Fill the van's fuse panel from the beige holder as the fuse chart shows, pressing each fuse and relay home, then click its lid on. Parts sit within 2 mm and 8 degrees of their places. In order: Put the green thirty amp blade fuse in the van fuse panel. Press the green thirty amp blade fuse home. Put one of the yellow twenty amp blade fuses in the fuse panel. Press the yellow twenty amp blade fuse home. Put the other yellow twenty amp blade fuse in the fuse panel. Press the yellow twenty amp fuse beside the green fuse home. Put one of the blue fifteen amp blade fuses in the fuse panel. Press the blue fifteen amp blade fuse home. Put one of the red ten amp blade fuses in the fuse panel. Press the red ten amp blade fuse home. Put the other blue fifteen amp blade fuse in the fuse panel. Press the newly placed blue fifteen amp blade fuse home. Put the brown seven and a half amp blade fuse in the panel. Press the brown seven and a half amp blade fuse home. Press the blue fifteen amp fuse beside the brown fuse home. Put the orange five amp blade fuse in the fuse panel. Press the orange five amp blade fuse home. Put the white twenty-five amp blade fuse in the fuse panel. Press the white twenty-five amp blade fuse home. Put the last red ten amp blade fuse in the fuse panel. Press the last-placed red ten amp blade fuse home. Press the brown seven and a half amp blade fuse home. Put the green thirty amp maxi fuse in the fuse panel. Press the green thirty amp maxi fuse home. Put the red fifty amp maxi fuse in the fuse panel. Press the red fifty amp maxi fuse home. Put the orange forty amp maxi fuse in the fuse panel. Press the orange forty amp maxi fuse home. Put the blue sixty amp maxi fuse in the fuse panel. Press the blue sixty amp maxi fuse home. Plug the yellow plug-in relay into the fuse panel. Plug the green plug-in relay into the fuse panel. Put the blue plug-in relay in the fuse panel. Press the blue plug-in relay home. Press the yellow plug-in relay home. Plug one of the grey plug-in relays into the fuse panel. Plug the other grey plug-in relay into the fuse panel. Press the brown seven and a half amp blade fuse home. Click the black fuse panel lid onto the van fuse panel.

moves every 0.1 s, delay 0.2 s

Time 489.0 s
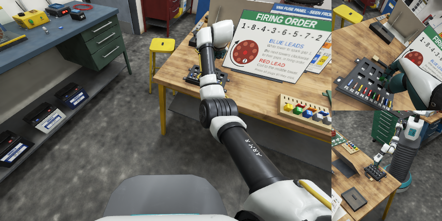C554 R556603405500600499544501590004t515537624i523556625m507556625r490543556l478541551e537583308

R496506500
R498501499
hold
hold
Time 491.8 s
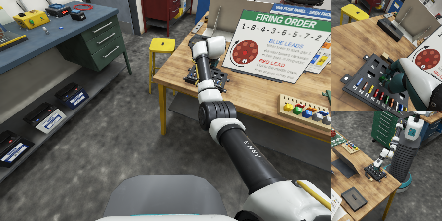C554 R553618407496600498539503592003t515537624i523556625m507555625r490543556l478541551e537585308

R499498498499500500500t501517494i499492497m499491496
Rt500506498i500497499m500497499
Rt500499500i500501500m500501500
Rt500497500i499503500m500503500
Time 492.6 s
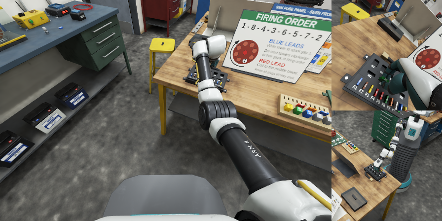C554 R553618406495600497539505592010t515534624i523559625m507558625r490543556l478541551e537585307

Rt500499500m500502500r500498506l501498505
Rr500498504l500499504
Rr500498506l501499506
Rr500499505
R499494499l501499504
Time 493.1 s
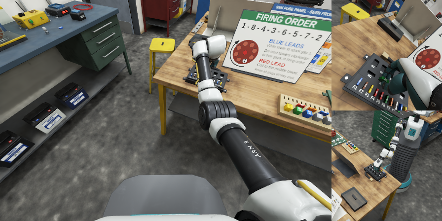C554 R553618406495600497539505592012t515533624i524560625m507560625r490541561l478540555e537585307

R499487498r500500502l500500502
R499484498501501498500r500500501
R498487497503504496500
R497493497503505495500
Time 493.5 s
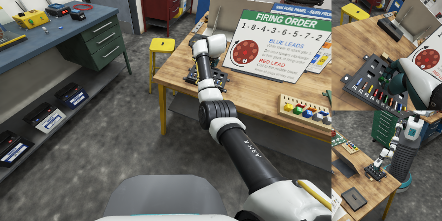C554 R553616406495600497539505592012t515533624i524560625m507561625r490540565l479539559e537584308

hold
R499498499
hold
Rt500504500i500495500m500495500
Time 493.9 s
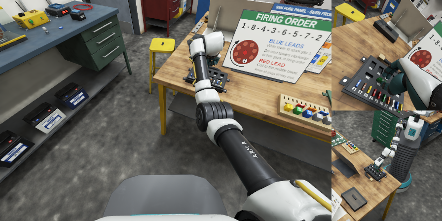C554 R553613406500600500543500590012t515533624i524560625m507561625r490540566l478539560e535586307

hold
Ri500495500m500495500
Rt500503500i500495500m500495500
Rt500503500i500495500m500495500
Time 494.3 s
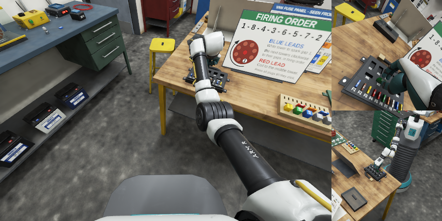C554 R553613406500600500543500590005t515536624i524556625m507556625r490540566l478539560e535585307

Rt500503501
R499500499t500503501
R499504499t500504500i500499500
R499507499t500504498i499497499m499497499
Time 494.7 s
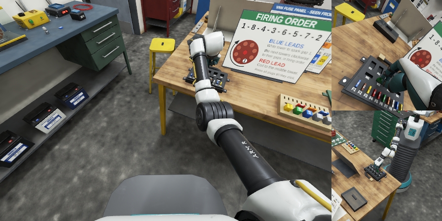C554 R553613406500600500543500590000t515539625i524551626m507551625r490540566l478539560e535585307

R499509498t500508497i499495498m499495498r500500498l500500498
R499511498t501512496i498494498m499495498r500500497l501500497
R499513498t501512496
R499514498r500500497l501501497
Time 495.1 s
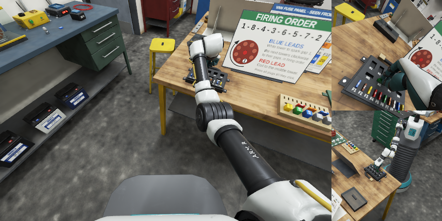C554 R553614407500600501543499590000t515541624i523549625m506549624r490540565l478539559e535586307

Rr500500497
R499510497l500500498
Rr500500497l500500498
Rl500500498
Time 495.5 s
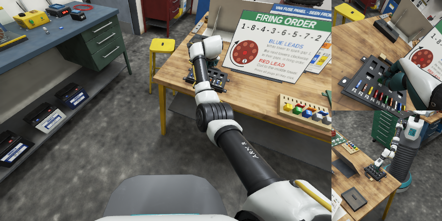C554 R553616407500600501543499590000t515542624i523549625m505548624r490540561l479540555e535586307

R499508497r500501497l500501498
R499498497l500501498
R500486496i499496498
R505470494t501505498i500500499m500501500r500500502l500500501
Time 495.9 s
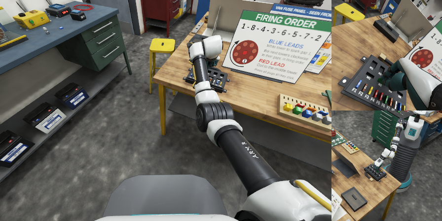C554 R553616407500600501543499590000t515542624i523549625m505548624r490541557l479541552e535586307

R513458490t501495499i501508500m501509500r499501504l500499503
R527465482t500489501i501514501m501514501r500499505l501497505
R540480476t500488501l501499506
R549492473500501500500i500507500m500507501r500500502
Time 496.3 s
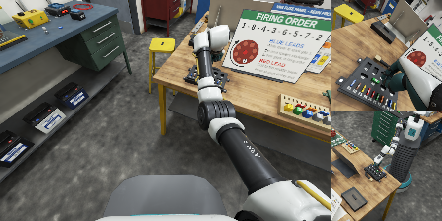C554 R557605404500600500543500590000t515541623i524554625m506554624r490541560l478540554e536585307

R550496473r500500502
R549499472r500500502
R549500472r500500502
R549501472499501500500r500500502
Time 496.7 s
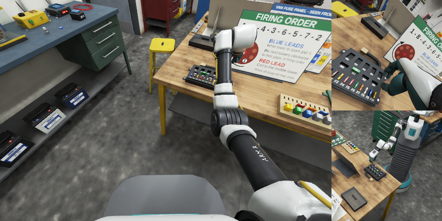C554 R579602392500600501544499590018t515530625i524563625m506563626r490540564l479539559e552593303

R548501472
R549501472500501500500
R550501472
R550501472500501500500
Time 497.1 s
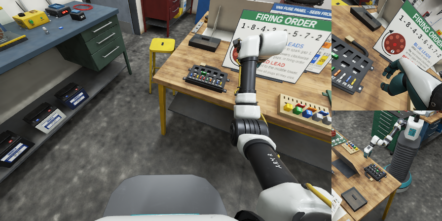C554 R596603383500600500545500589018t515530625i524563625m506563626r490540566l479539559e564596297

R548501472
R549501472500501500500
R549501472
R549501472500501500500
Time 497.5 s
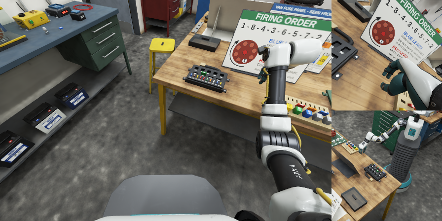C554 R619604371500600500546500589018t515530625i524563625m506563626r490540566l479539559e587597283

R548501472
R549501472500501499500
R548502473
R545502475500501500500
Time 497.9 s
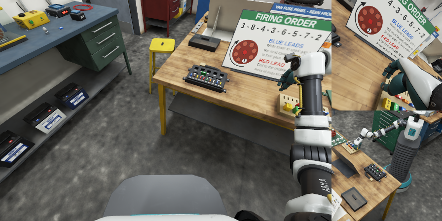C554 R639606360500600500547500588018t515530625i524563625m506563626r490540566l479539559e603591270

R541502477
R533503480
R527504483
R518505488
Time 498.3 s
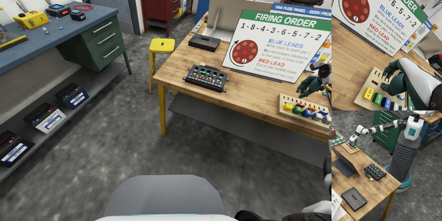C554 R654607352500600500547500588018t515530625i524563625m506563626r490540566l479539559e610585262

R511506493
R504504496
hold
hold
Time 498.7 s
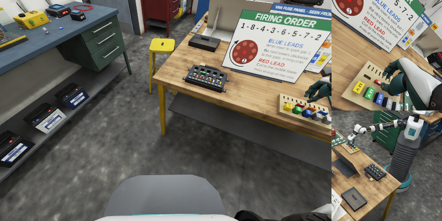C554 R662610348500600500547500588018t515530625i524563625m506563626r490540566l479539559e613582258

hold
hold
R498498499
hold
hold
R498498499
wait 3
R499507498
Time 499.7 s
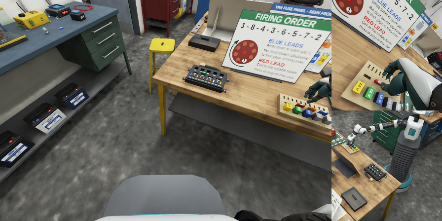C554 R661610349500600500547500588018t515530625i524563625m506563626r490540566l479539559e614582258

R499516498
R498522498
R498519499
R499515499
R499509499
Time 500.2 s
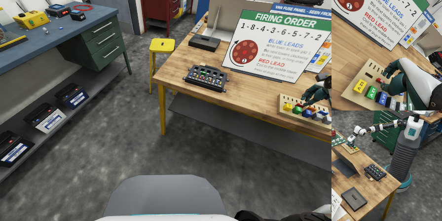C554 R661617348500600500547500588018t515530625i524563625m506563626r490540566l479539559e612585257

R499504498
hold
hold
Rt500506500i500495500m500494500
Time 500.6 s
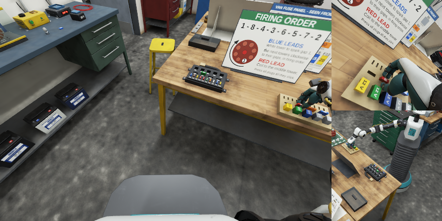C554 R661622348500600500547500588018t515530625i524563625m506563626r490540566l479539559e612586256

hold
Rt500506500i500495500m500494500
Rt500505500i500495500m500494500
Rt500505500i500495500m500496500
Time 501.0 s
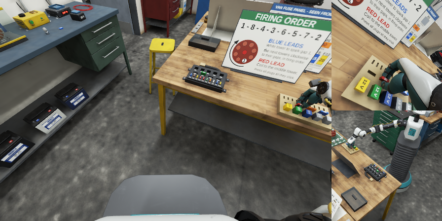C554 R661622348500600500547500588009t515535625i524559625m506558626r490540566l479539559e612586256

Rt500502499i500499500m500498499
Rt500507497i499498498m500496497r500500499
Rt501512496i498496498m500494497r500500497l500500497
Rt501515495i498494498m499493497
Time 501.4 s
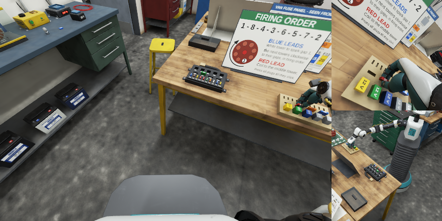C554 R661621348500600500547500588006t515535625i524557626m506557626r490540566l479539559e612586256

Rr500500497
Rt501513496r500500497l501500498
Rm500492496l501501498
Rr500500497l501501498
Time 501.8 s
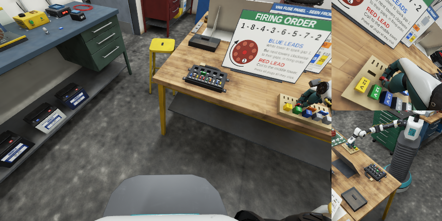C554 R661622348500600500547500588004t515537624i523557626m506557626r490540562l479539556e612586256

Rr500500497l500500498
R499496499
R499494499r499501498l500500498
R498491499
R498490499
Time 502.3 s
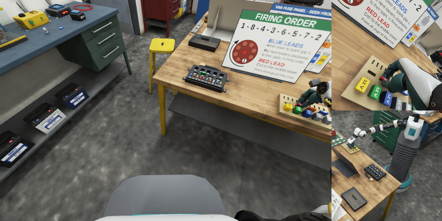C554 R661621348500600500547500588004t515537624i523557626m507557626r491540559l479540553e612586256

R499488499r500501499l500501499
R499487499
R499483498
R499478498r500501499l500501499
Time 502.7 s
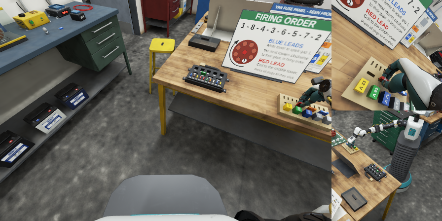C554 R661618348500600500547500588004t515537624i523557626m507556626r490541557l478541552e613584257

R493476503
R481477510
R467482519
R457486525
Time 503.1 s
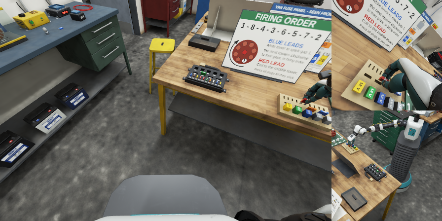C554 R661611349500600500548500588004t515537625i523557626m507556626r490542556l478542551e613582257

R451491528
R448492528
R447493528500499500500
R447493527
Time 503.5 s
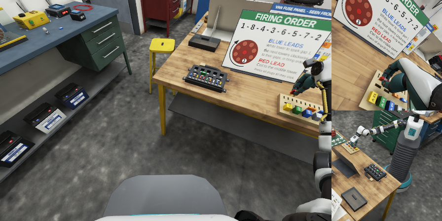C554 R643606359500600500547500588004t515537625i523557626m507556626r490542556l478542551e602591271

R447494527
R447494527
R447494527500499500500
R447495526
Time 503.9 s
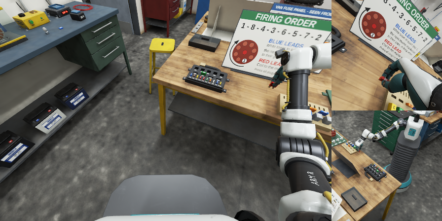C554 R625604369500600500547500588004t515537624i523557626m507556626r490542556l478542551e591595281

R447495526500499500500
R447495526
R447495526500499500500
R446496526
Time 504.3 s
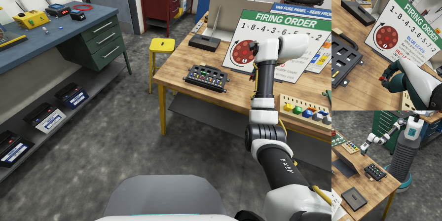C554 R602602382500600500546500589004t515537624i523557626m507556626r490542556l478542551e568596296

R447496526501499500500
R446496526
R447497525
R446498525500499500500
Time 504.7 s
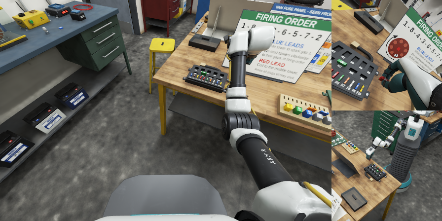C554 R581602392500600500545500589004t515537624i523557626m507556626r490542556l478542551e551591304

R449501524
R452502522
R458504519
R466506515
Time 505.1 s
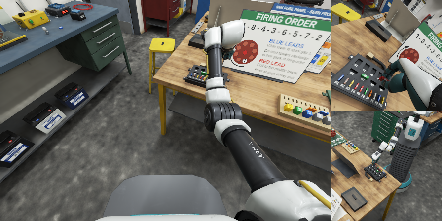C554 R562602401500600500544500590004t515537624i523557626m507556626r490542556l478542551e540585307

R475509511
R484510506
R492507502
R497503499
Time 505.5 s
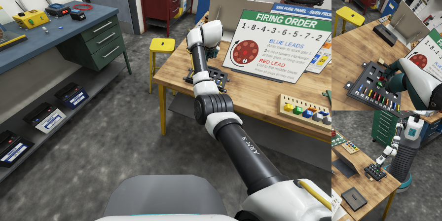C554 R548605408500600500544500590004t515537624i523557626m507556626r490542556l478542551e532579309

R499500499
hold
hold
hold
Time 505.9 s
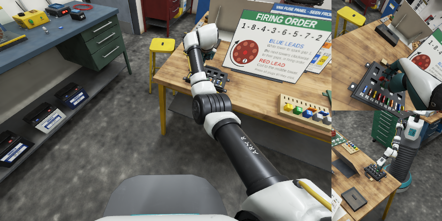C554 R546607409500600500544500590004t515537624i523557626m507556626r490542556l478542551e531579309

hold
hold
R500498499
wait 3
R495502501499498501500
R491508503499496502500
R490513503499496502500
R493516502499497501500
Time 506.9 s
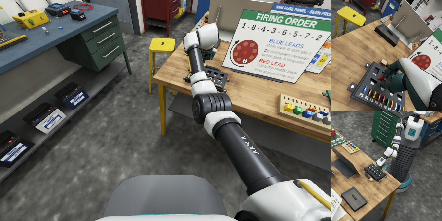C554 R546608410499600500543501590004t515537624i523557626m507556626r490542556l478542551e531578310

R496514500
R498512499
R499509498
R499506499
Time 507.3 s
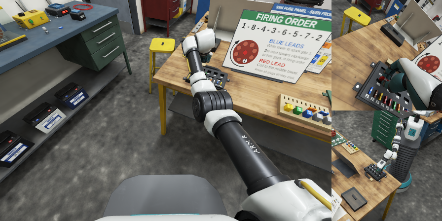C554 R543614411498600498539503592004t515537624i523557626m507556626r490542556l478542551e531577310

R499503498
hold
hold
hold
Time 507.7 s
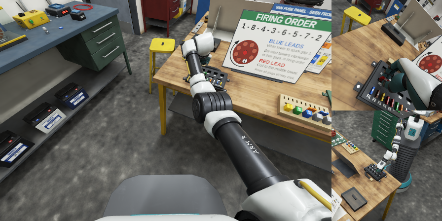C554 R543617412498600499539502592004t515537624i523557626m507556625r490542556l478542551e531578310

R499501499
R499499499
R498500498
R498501498
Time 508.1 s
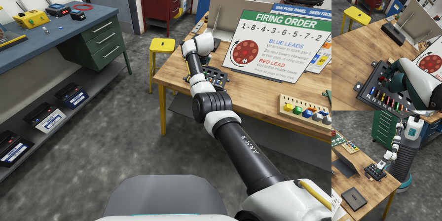C554 R543616412498600498539502592004t515537624i523557626m507556625r490542556l478542551e531577310

R498502498
R499503498
hold
hold
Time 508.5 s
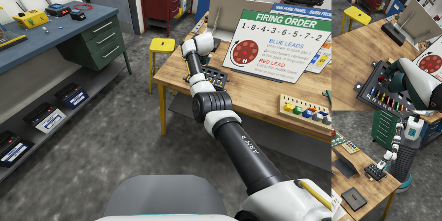C554 R543617412498600499539502592004t515537624i523557626m507556625r490542556l478542551e531577310

R499504498t502519492i499491496m499490495r500501500
R499506499t503524490i498488495m499488494
R499507498
R499506498
Rt502524490m498488494
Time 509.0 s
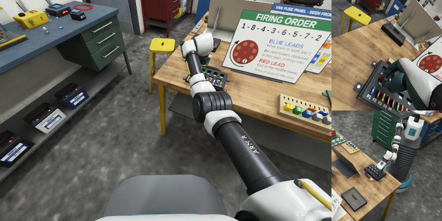C554 R543617412498600499539502592003t515538624i524557625m507556625r490543556l478542551e531577310

R499505498
hold
R499505498
hold
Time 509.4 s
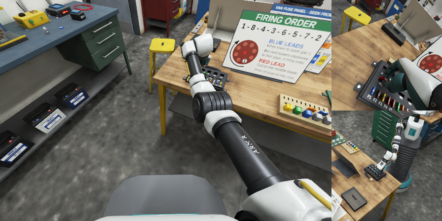C554 R543618412498600499539502592003t515538624i523557625m506556625r490543556l478542551e531577310

R499504498
R499502498
R499500497
R499498498
R499498498t501512496i499494498m500494498
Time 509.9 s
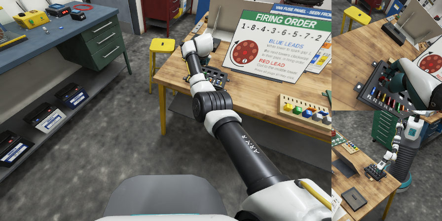C554 R543617412498600499539502592003t515538624i523557625m506556625r490543556l478542551e531577310

Rt500501500i500499500m500499500
Rt500498500i500502500m500502500
R499498498t500497500i500504500m500504500
hold
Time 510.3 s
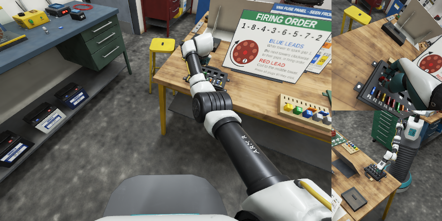C554 R543617411498600498539503592006t515536625i523558626m506557626r490543556l478542551e531577310

Ri500502500m500502500
Ri500499500
Ri500499500
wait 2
R499491498t500499500r500499502l500498503
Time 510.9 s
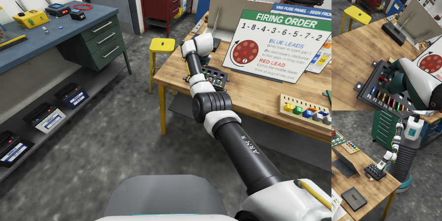C554 R543617411498600498539503592011t515534624i523560625m506560626r490543556l478542551e531578310

R499485498i500501500r500498506l500499503
R499484498501502498500r500499505l501498506
R499490497502504497500r500499503l500500504
R498495497502504497500m501501500r500500502l500500503
Rr500500502l500500502
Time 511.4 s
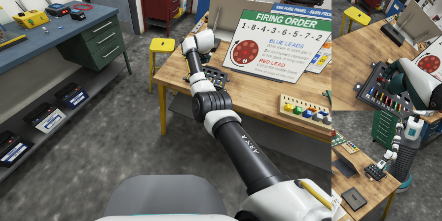C554 R543613411498600499540502592012t515533624i523561625m506560626r490541561l478540554e531577310

hold
Rt500505500i500495500m500494500r500499504l501499502
hold
Rt500505500i500495500m500494500
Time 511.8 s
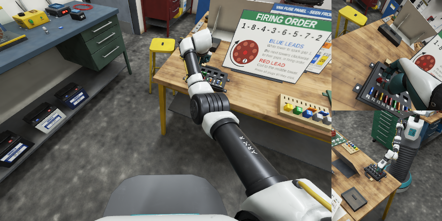C554 R543613411501600500543499590012t515533624i523561625m507561626r490541563l478540558e530578309

Rt500505500i500494500m500494500
Rt500505500i500495500
R500502499t500501499i500498499m500498499
R500506499t501506498i499496499m499496498r500500499l500500499
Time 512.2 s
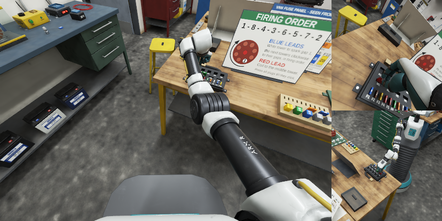C554 R543613411501600500543499590000t515540625i524554626m507553626r490540566l479539559e530578309

R499509498t501511496i499495498m499494497r500500497l500500497
R499509498t501512496i499494498m499494498l501500497
R498512498t500504499i500498499m500499500r500500497
R498514498t501508498i499497499m500498500r500500497l500500498
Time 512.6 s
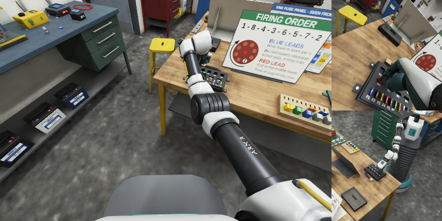C554 R543614411501600501543499590000t515542624i523551625m506549624r490540565l479539558e530578309

R498514498t501510497m500498500l500500498
Rt501511496i499496498m500497499r500500497l500500498
Rt501511496r500500497l500501498
Rl500501498
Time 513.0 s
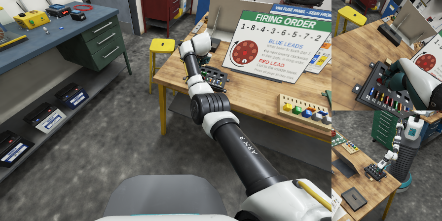C554 R543615412501600502544498590000t515542624i523550625m506548624r491540561l479539555e530578310

Rr499501498l500501498
R498509497
R498504497
R498502497t501511496r500501498l500501499
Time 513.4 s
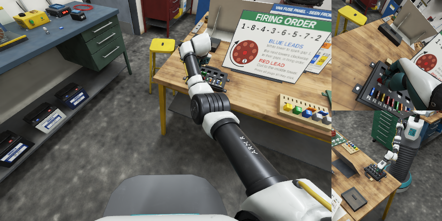C554 R543616412501600501543498590000t515542624i524550625m506548624r490540558l479540552e530578310

R498499498
R498498498r500501499
Rr500502499
R498500498
